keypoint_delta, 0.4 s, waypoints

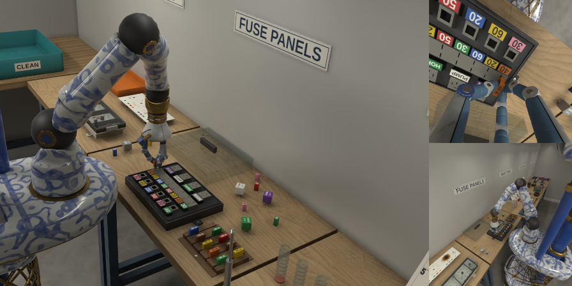R -136 797 1328, 0 100 1, -55 -1 83, 2, tips 0 -12 145, 5 6 144, -4 6 145. Base. Camera 874, 3 48 88, 100 -7 0

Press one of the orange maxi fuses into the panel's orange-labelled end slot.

R501510499528500458472500543t500538469i461475450m538475450 B500500500
